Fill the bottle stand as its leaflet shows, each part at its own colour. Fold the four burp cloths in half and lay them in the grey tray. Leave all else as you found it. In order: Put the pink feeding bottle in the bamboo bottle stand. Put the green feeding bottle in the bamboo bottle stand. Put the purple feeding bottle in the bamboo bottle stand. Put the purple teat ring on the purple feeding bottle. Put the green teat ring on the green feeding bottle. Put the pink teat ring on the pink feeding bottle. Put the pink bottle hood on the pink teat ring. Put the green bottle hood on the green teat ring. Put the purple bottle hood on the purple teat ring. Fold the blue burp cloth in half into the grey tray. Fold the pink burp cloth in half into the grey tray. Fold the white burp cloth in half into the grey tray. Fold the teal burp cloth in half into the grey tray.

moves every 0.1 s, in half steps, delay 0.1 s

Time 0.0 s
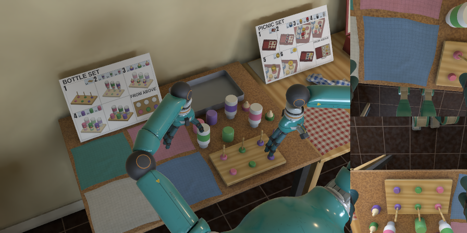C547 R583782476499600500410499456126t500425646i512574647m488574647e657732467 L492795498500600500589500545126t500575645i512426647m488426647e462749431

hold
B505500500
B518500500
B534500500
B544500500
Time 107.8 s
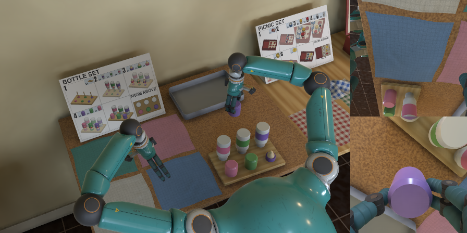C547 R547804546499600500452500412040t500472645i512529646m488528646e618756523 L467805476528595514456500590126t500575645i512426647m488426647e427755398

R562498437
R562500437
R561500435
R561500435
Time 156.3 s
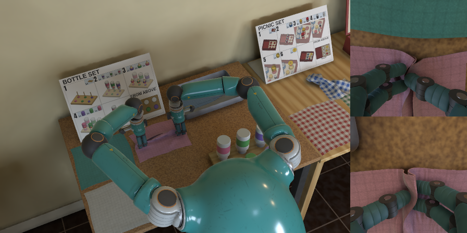C547 R484850554500600500539500408000t500495636i512510640m488507640e557780546 L442849536500600500461500592000t500503639i512490644m488492643e416770469

Ri500489497m500484495 Lt500482490
Rt500514494i500488496m500483494 Lm500517492
Rt500515493i500487495m500482493 Li500520490
Rt500516492i500486495m500481492 Lt500482489i500521490m500518491
Rt500517491i500485494m500480491
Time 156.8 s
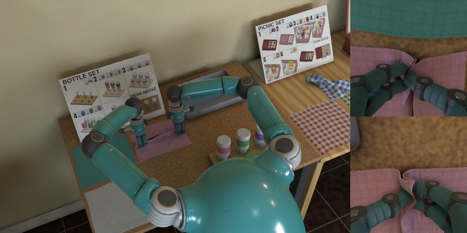C547 R484849553500600500539500408000t500495639i512508642m488506643e557779546 L442849536500600500461500592000t500503640i512490645m488493644e416770469

Rt500518490i500485493m500480490 Lm500519491
Rt500519489i500484492m500479489
Lt500481488i500522489
Lm500519490
Ri500483492m500478489
hold
hold
Rt500520488
Ri500483491
hold
Rm500478488
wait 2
Lt500485491i500517491m500514492
Lt500505501i500499499m500496500
Lt500530506i500477502m500474503
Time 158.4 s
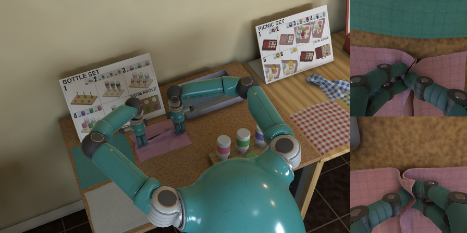C547 R484849553500600500539500408000t500495640i512507644m488505645e557779546 L442849536500600500461500592000t500503640i512490645m488493644e416770469

Lt500537506i500469502m500467503
Lt500537503i500467501m500466501
Lt500527500i500471500m500471500
L499508498t500519499i500477499m500477499
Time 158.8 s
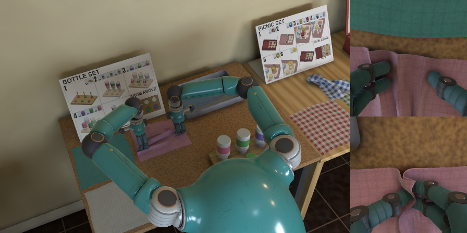C547 R484849553500600500539500408000t500495640i512507644m488505645e557779546 L442848537500600500461500592057t500539645i512465646m488464646e416770469

Lt500511499i500483499m500484499
Lt500499500i500495500m500495500
Lt500481499i500515500m500514500
Lt500467496i500528498m500527498
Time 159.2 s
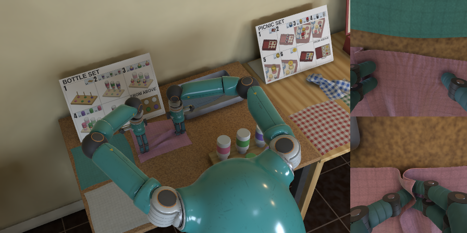C547 R484849553500600500539500408000t500495640i512507644m488505645e557779546 L442849537500600500461500592080t500550645i512451645m488452645e416770470

Lt500462491i500534495m500533495
Lt500472492i500529495m500527495
Lt500486496i500519497m500517497
Lt500498503i500508501m500508501
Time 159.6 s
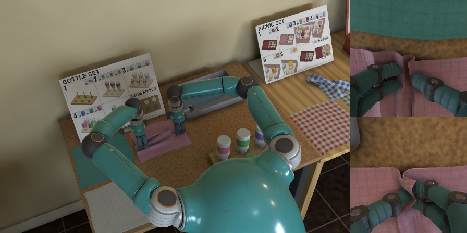C547 R484849553500600500539500408000t500495640i512507644m488505645e557779546 L442849536500600500461500592008t500510637i512485641m488485641e416771469

Lt500505505i500500503m500500503
Lt500507505i500498503m500498503
Lt500505504
Lt500504502i500497502m500498502
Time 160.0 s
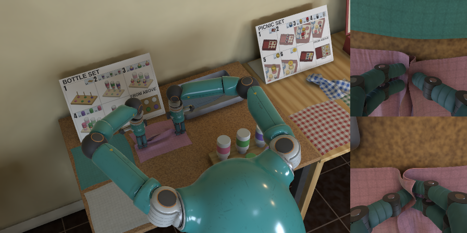C547 R484849553500600500539500408000t500495640i512507644m488505645e557779546 L442849536500600500461500592008t500514642i512489643m488488644e416770469

Lt500503502i500497502m500497502
hold
Lt500503502i500497502
hold
hold
hold
hold
L500504500
hold
Lt500503501m500498501
hold
hold
L500504500t500503501
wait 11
L500502500t500505502i500495502m500496502
Lt500515502i500484502m500485502
Lt500525502i500473502m500474502
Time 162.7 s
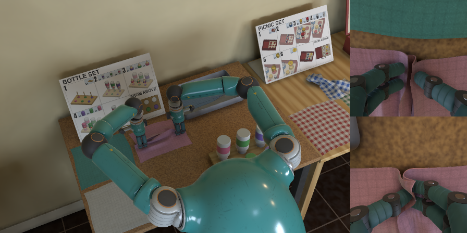C547 R484849553500600500539500408000t500495640i512507644m488505645e557779546 L442849536500600500461500592012t500516644i512487645m488486646e416770469

Lt500526501i500472501m500472501
Lt500522499i500475499m500475499
Lt500515498i500480498m500480498
Lt500506499i500485499m500485498
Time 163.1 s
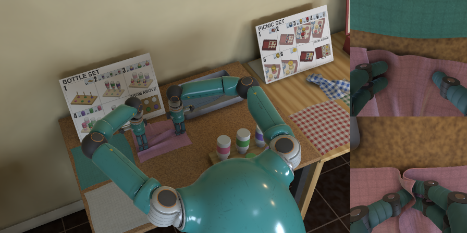C547 R484849553500600500539500408000t500495640i512507644m488505645e557779546 L442848536500600500461500592063t500543646i512462647m488462647e416770469

Lt500499500i500489499m500490499
Lt500496500i500498500m500498500
Lt500487500i500511501m500511501
Lt500477498i500522500m500521500
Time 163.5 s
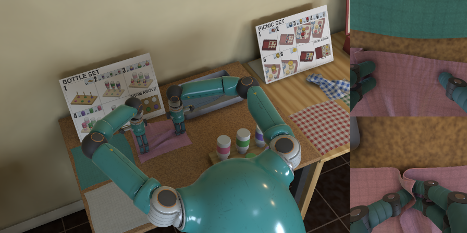C547 R484849553500600500539500408000t500495640i512507644m488505645e557779546 L442849536500600500461500592080t500547645i512450645m488450645e416770469

Lt500470494i500528497m500527497
Lt500479495i500524497m500520497
Lt500490498i500516498m500513498
Lt500499502i500507501m500506501
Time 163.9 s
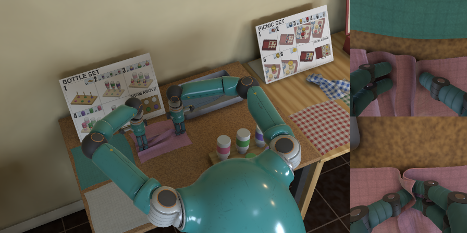C547 R484849553500600500539500408000t500495640i512507644m488505645e557779546 L442849536500600500461500592027t500519641i512474644m488475644e416770469

Lt500502503i500502502m500502502
Lt500503503
Li500501501
Lm500500501
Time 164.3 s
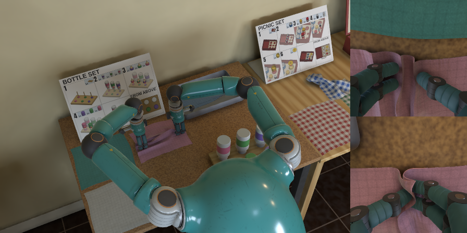C547 R484849553500600500539500408000t500495640i512507644m488505645e557779546 L442849536500600500461500592022t500520644i512480645m488480645e416770469

Lt500501501i500500501
hold
Lt500502501
hold
L499502503t500506501i500495501m500495501
Lt500513501i500487501m500487501
Lt500517501i500482501m500482501
Lt500514500i500483500m500483500
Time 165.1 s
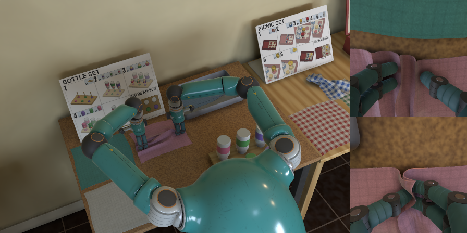C547 R484849553500600500539500408000t500495640i512507644m488505645e557779546 L442848536500600500461500592032t500526645i512477646m488476646e416770469

Li500485500m500486500
Li500489500m500489500
Li500491500m500492500
hold
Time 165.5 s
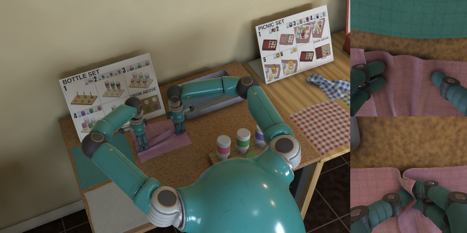C547 R484849553500600500539500408000t500495640i512507644m488505645e557779546 L442848536500600500461500592061t500539646i512461646m488460647e416770469

Li500496500
Lt500498500i500498500m500498500
Lt500492499i500506500m500506500
Lt500485497i500513499m500512499
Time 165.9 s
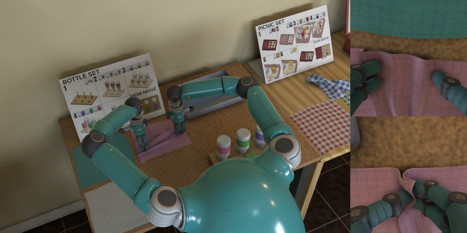C547 R484849553500600500539500408000t500495640i512507644m488505645e557779546 L442848536500600500461500592065t500539645i512457646m488457646e416770469

Lt500482496i500516498m500516498
Lt500489498i500512499m500512499
Lt500495500i500507500m500507500
Lt500500502i500504501
